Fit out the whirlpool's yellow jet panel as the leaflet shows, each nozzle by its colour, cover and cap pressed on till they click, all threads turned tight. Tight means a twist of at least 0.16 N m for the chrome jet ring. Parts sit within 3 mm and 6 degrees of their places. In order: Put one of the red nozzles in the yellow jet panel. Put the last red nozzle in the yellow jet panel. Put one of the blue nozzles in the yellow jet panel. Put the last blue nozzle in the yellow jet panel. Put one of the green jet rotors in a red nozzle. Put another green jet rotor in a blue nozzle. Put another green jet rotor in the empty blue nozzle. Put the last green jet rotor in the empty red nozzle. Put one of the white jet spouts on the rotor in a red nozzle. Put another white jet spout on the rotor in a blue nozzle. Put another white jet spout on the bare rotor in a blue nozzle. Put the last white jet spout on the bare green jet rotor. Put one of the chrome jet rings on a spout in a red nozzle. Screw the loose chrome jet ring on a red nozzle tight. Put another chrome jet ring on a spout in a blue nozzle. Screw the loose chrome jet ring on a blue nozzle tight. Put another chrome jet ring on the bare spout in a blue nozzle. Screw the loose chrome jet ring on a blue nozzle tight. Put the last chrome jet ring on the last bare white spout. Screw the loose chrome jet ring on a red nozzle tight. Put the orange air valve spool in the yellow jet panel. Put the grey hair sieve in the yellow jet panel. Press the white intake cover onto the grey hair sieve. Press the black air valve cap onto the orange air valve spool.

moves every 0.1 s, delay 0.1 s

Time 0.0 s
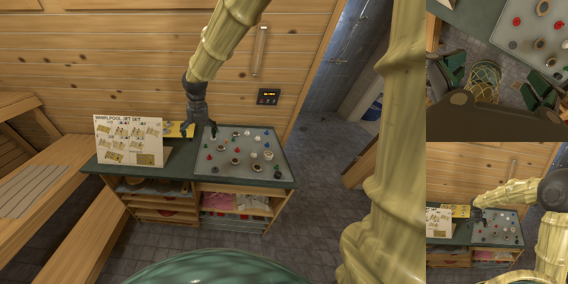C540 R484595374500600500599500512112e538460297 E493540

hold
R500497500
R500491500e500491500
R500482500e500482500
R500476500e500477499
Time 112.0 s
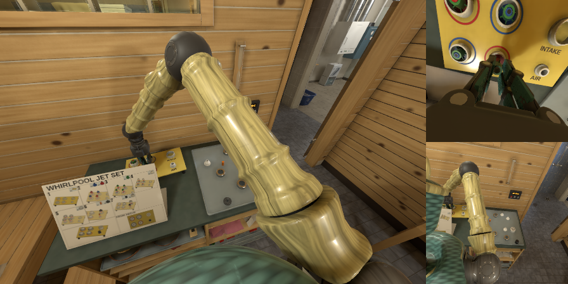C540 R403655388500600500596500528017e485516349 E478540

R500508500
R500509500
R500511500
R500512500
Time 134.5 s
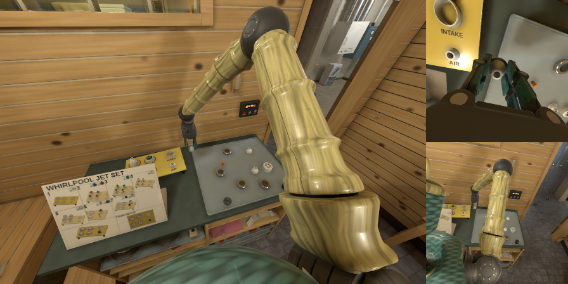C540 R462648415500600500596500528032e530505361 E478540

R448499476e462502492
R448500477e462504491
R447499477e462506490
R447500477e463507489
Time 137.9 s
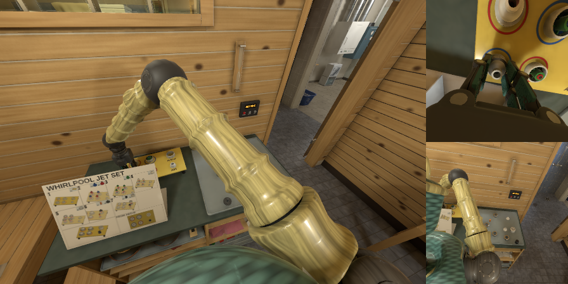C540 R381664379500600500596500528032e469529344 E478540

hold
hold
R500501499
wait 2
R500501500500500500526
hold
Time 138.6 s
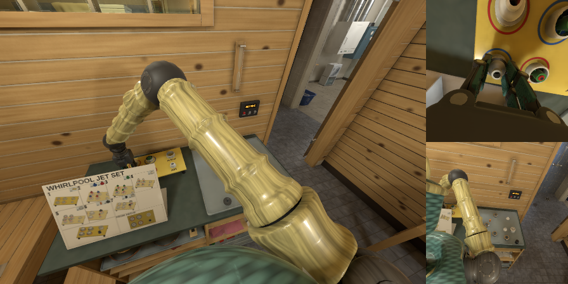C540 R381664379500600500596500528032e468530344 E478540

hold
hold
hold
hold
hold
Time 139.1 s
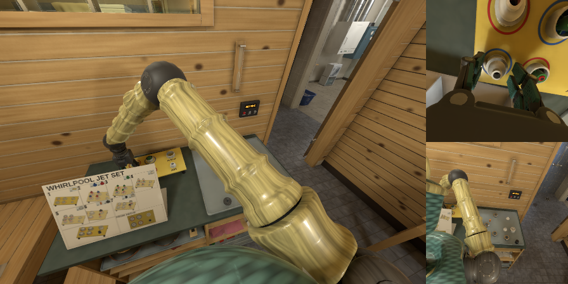C540 R381665379500600500596500528058e468530344 E478540

hold
R500494500
R501486499
R502474500
R505465500
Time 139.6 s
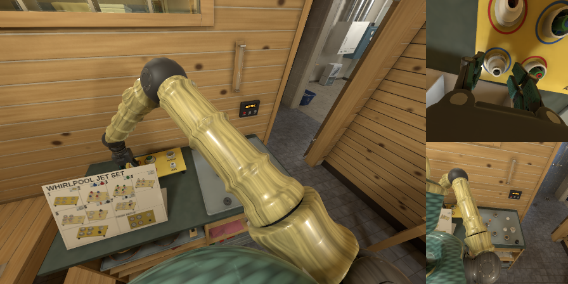C540 R382659379500600500596500528058e470526343 E478540

R512461502e518472499
R520463503e524471501
R531472506e528471503
R540482507e531474505
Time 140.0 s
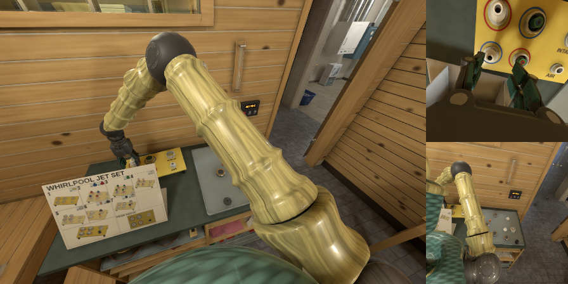C540 R390644381500600500596500528058e479513343 E478540

R547491509e534477508
R552497509e535480509
R554499510e536481509
R554500509e536483508
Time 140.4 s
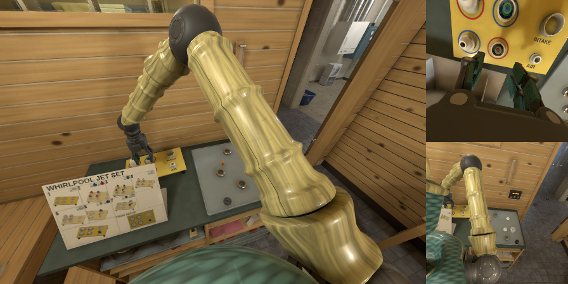C540 R411642385500600500596500528058e494504346 E478540

R553500508e535484506
R554501508e536485505
R554499507e536486504
R555500505e536486503
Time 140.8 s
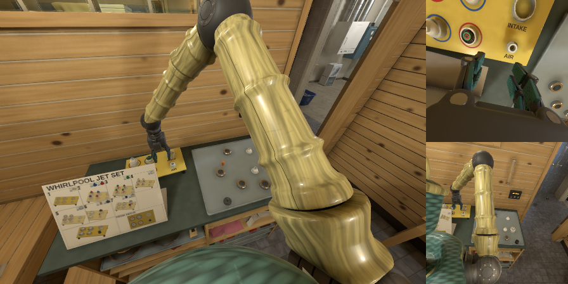C540 R434642388499600500596500528058e510497349 E478540

R555500504e537487503
R554500503e537488502
R553500503e536489500
R553500503e536490499
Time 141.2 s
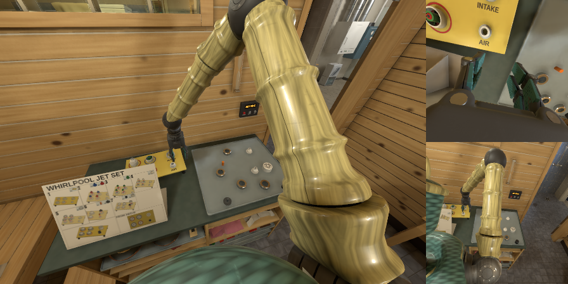C540 R458642390500600500596500528058e526492349 E478540

R554499503e537490499
R554500503e538491498
R554500503e538493498
R553500503e538494497
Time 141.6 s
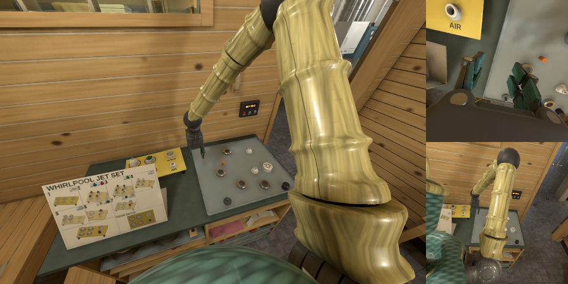C540 R478642391500600500596500528058e538489349 E478540

R554500503e539494495
R555500502e539495494
R554500502e539496494
R553500503e539497493
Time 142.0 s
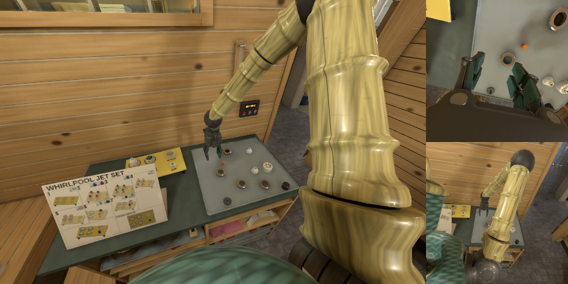C540 R505642393500600500596500528058e560486347 E478540

R554500503e540499492
R553500503e540500491
R553500503
R553501502500500500500
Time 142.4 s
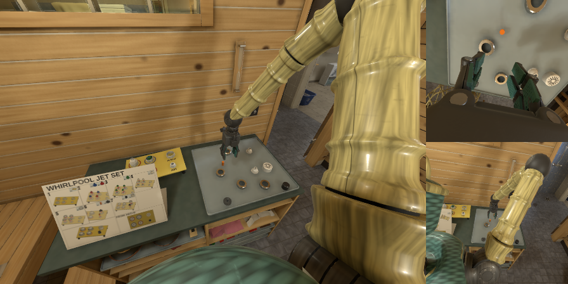C540 R528642394500600500596500528058e579486343 E478540

R553501503
R553504503e539506488
R550509503e534509492
R547516503e528512497
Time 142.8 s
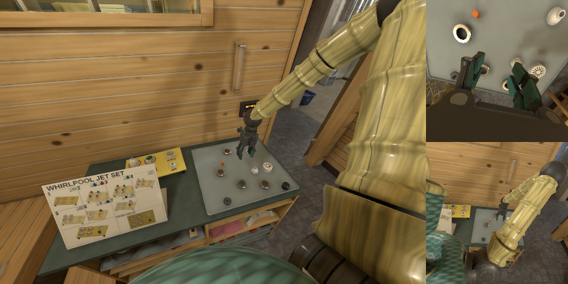C540 R551644395499600500596501528058e596489338 E478540

R540526503e519516505
R532534502e510519513
R522537502e501520518
R514534501e496519519
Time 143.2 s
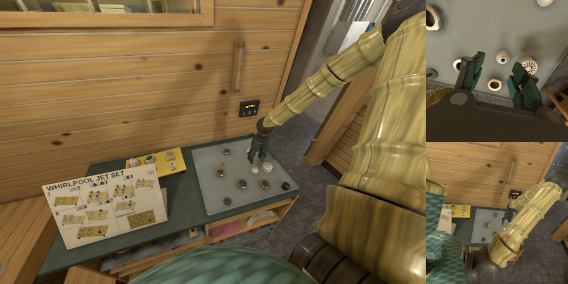C540 R566657396499600499596501528058e603498342 E478540

R507526500e494514515
R502516500e493508510
R500507499e495504505
Re498501502
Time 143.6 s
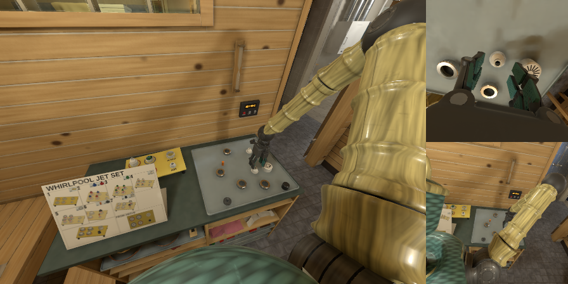C540 R568665396500600500596500528058e601502347 E478540

hold
R500500500
R500501500
R500504500
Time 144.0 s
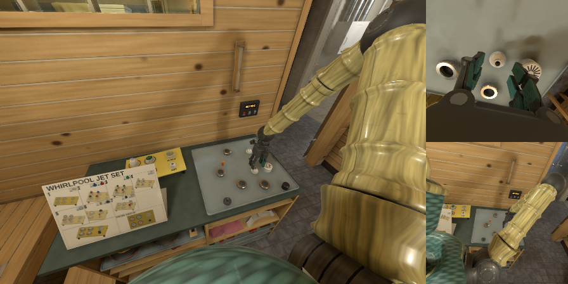C540 R568666396500600500596500528058e601503347 E478540

R500509500
R500516501
R500521501
R500521500
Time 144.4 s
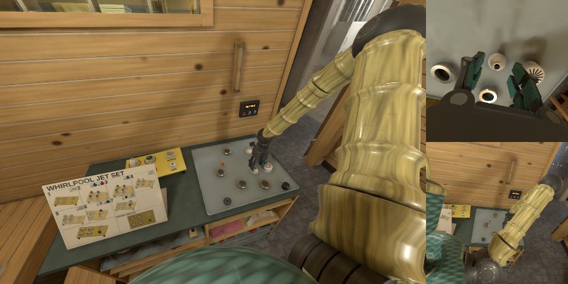C540 R568672396500600500596500528058e598507351 E478540

R500518500e494512511
R500512500e496509507
R500506499e498505504
Re499501501
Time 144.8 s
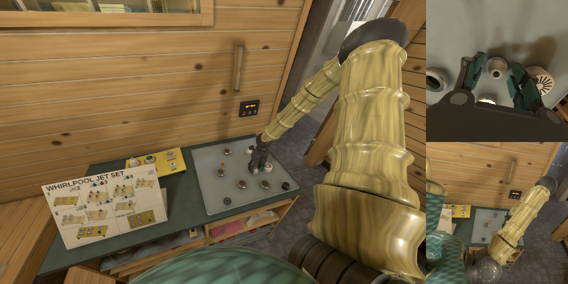C540 R568678396500600500596500528058e597510355 E478540

R499500500
hold
R500500500500500500460
R500499499500500500460
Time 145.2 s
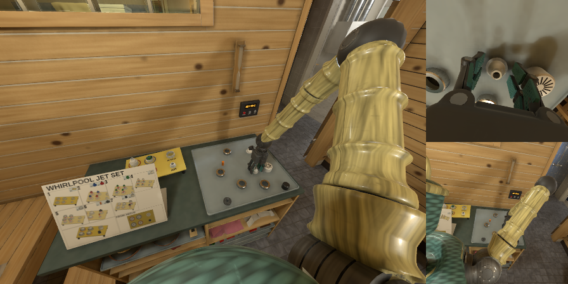C540 R568678397500600500596500528056e596510355 E478540

R500499499500500500460
R499499500500500500463
hold
hold
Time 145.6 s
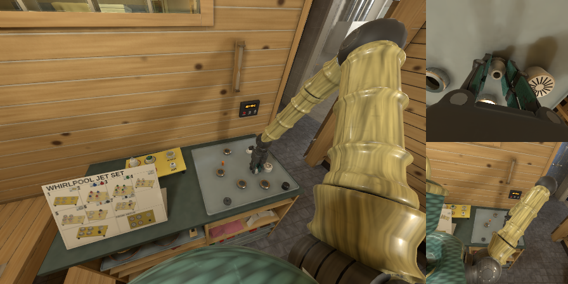C540 R568678397500600500596500528031e597510355 E478540

R500500499
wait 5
R499499499
hold
hold
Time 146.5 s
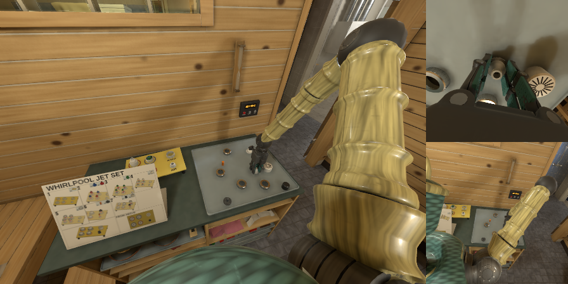C540 R568678396500600500596500528031e596510355 E478540

hold
R500494500
R499486500
R498473499e508483485
R495463499e510477479
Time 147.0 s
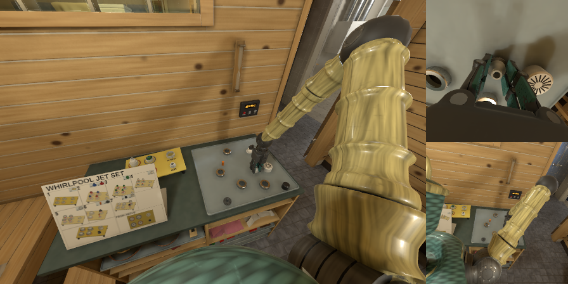C540 R568674396500600500596501528031e598506351 E478540

R489456500e508474476
R482456500e503475478
R471461502e493478485
R462470503e483483494
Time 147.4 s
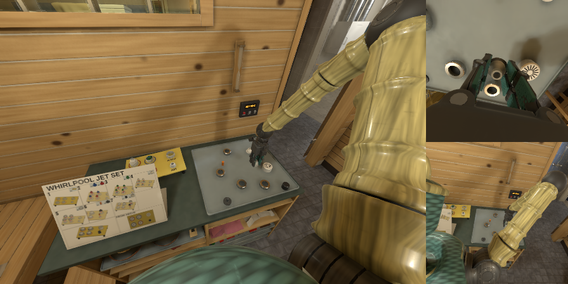C540 R564658397499600500596500528031e600498344 E478540

R454480504e473489503
R450488504500500500500e468493509
R447495504e463497514
R444498505e461500515
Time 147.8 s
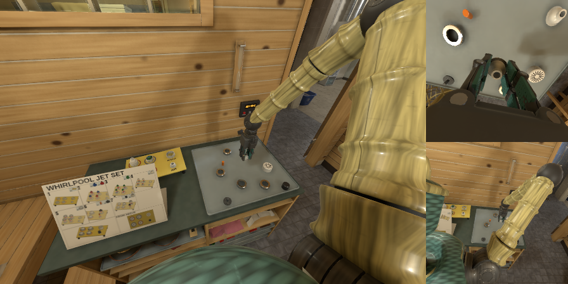C540 R545649398500600500596500528031e589492344 E478540

R443499505e460502515
R444499505e462503513
R444499504e462504512
R445499504e462505510
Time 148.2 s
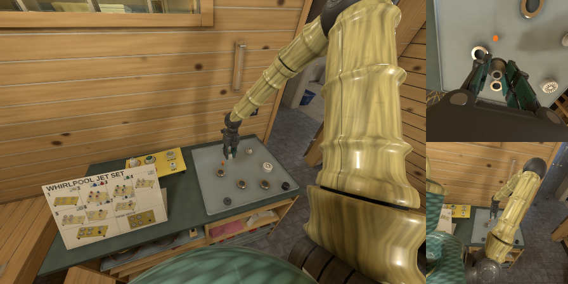C540 R518649400501600500596500528031e567493352 E478540

R445499505e462506509
R445499505e462507509
R445500504e462508508
R445499505e462509507
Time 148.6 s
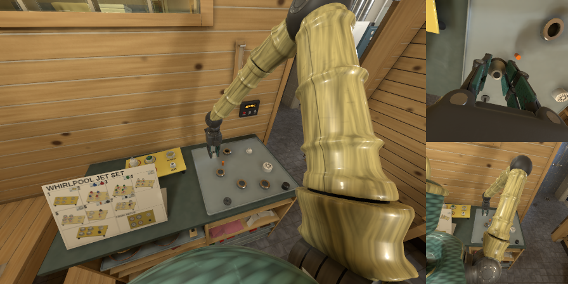C540 R498648402500600500596500528031e554494354 E478540

R445500505e462510506
R444499505e462511505
R444499505e463512505
R445499504e463513504
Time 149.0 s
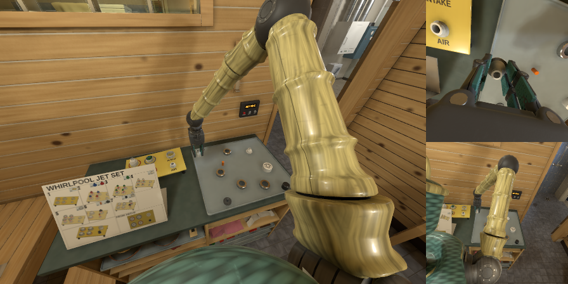C540 R471648404500600500596500528031e533500358 E478540

R444499505e463514503
R445500505e463516502
R445500505e464517501
R445500504e464519501
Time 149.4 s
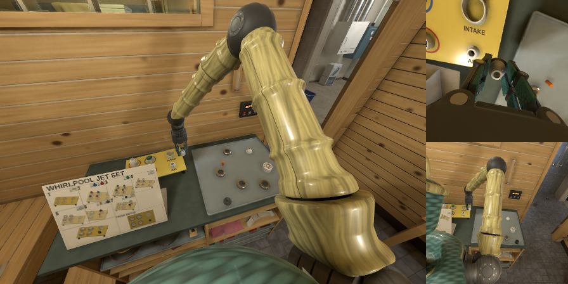C540 R447648407500600500596500528031e517507358 E478540

R445500504e463520500
R445499505e463521499
R445500505501500500500e463523498
R445500505
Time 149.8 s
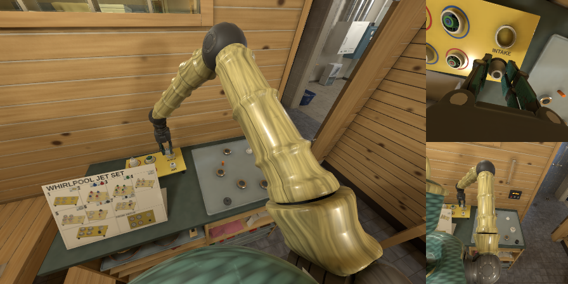C540 R423648409500600500596500528031e501516358 E478540

R448504505
R452509504
R461515503
R471517503
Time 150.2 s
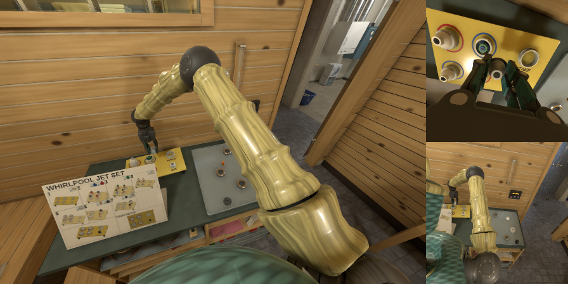C540 R403650410501600500596500528031e489525357 E478540

R483516502
R491512501
hold
R500501500
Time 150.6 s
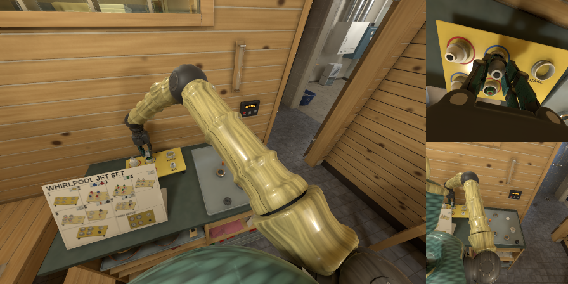C540 R394657411500600500596500528031e481535356 E478540

hold
R500500500
hold
R500501500
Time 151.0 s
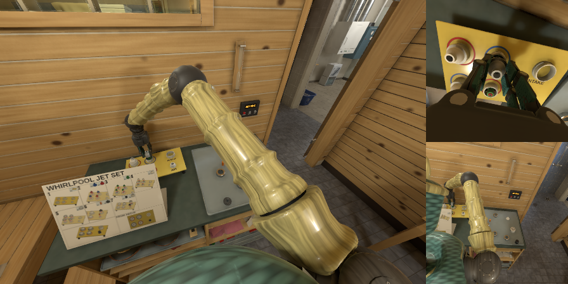C540 R394657411500600500596500528031e481535356 E478540

R500503500
R500506500
R500509500
R500511500
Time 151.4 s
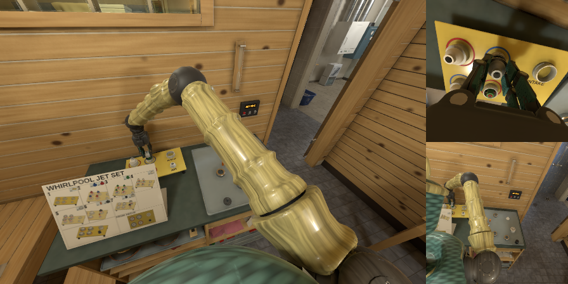C540 R394659411500600500596500528031e481536357 E478540

R500511500e501509504
R500509500
R500506500
R500504500
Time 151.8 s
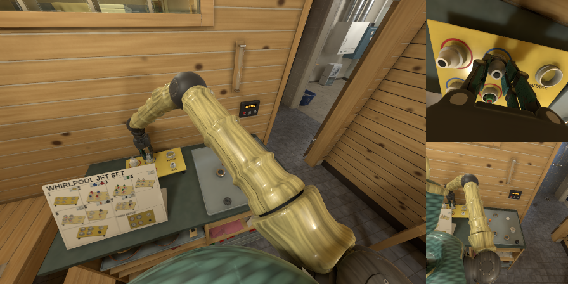C540 R394663411500600500596500528031e481540358 E478540

R500503499
hold
hold
hold
